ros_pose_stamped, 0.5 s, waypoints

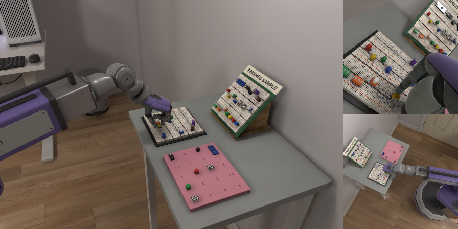R 599 359 844, 0 0 -100, 96 30 0, 0, tips 16 36 122, 16 60 122, 6 34 79, -8 31 72, -18 31 63. Camera 597 -387 1379, 5 83 -56, 100 -7 -1
pose: {position: {x: 0.5990, y: 0.3593, z: 0.8437}, orientation: {x: -0.593, y: -0.805, z: 0.001, w: 0.001}}
gripper: {position: 0.0000}
thumb: {thumb_x: 0.0155, thumb_y: 0.0361, thumb_z: 0.1221}
index: {index_x: 0.0160, index_y: 0.0602, index_z: 0.1219}
middle: {middle_x: 0.0065, middle_y: 0.0336, middle_z: 0.0792}
ring: {ring_x: -0.0084, ring_y: 0.0305, ring_z: 0.0716}
little: {little_x: -0.0175, little_y: 0.0308, little_z: 0.0635}

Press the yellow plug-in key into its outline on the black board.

pose: {position: {x: 0.5988, y: 0.3586, z: 0.8372}, orientation: {x: -0.596, y: -0.803, z: 0.003, w: 0.000}}
gripper: {position: 0.0004}
thumb: {thumb_x: 0.0153, thumb_y: 0.0396, thumb_z: 0.1208}
index: {index_x: 0.0161, index_y: 0.0578, index_z: 0.1218}
middle: {middle_x: 0.0065, middle_y: 0.0336, middle_z: 0.0793}
ring: {ring_x: -0.0085, ring_y: 0.0306, ring_z: 0.0708}
little: {little_x: -0.0161, little_y: 0.0310, little_z: 0.0628}
